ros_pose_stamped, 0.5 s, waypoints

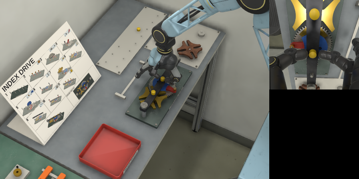R 625 -83 64, 1 0 -100, 100 2 1, 24, tips 0 -27 157, 30 100 174, 0 21 159, -30 100 174. Base. Camera 154 940 1371, 32 -54 -78, -86 -51 0
pose: {position: {x: 0.6246, y: -0.0828, z: 0.0644}, orientation: {x: 0.701, y: 0.713, z: 0.003, w: 0.001}}
gripper: {position: 0.0241}
thumb: {thumb_x: 0.0000, thumb_y: -0.0268, thumb_z: 0.1573}
index: {index_x: 0.0303, index_y: 0.0997, index_z: 0.1742}
middle: {middle_x: 0.0000, middle_y: 0.0206, middle_z: 0.1593}
ring: {ring_x: -0.0303, ring_y: 0.1001, ring_z: 0.1743}
base: {forward: 0.0000, left: 0.0000, turn_left: 0.000}

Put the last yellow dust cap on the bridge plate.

pose: {position: {x: 0.6827, y: -0.1414, z: 0.1044}, orientation: {x: 0.702, y: 0.712, z: 0.000, w: 0.004}}
gripper: {position: 0.0389}
thumb: {thumb_x: 0.0000, thumb_y: -0.0330, thumb_z: 0.1580}
index: {index_x: 0.0303, index_y: 0.1243, index_z: 0.1576}
middle: {middle_x: 0.0000, middle_y: 0.0295, middle_z: 0.1604}
ring: {ring_x: -0.0303, ring_y: 0.1187, ring_z: 0.1626}
base: {forward: 0.0002, left: 0.0000, turn_left: 0.000}
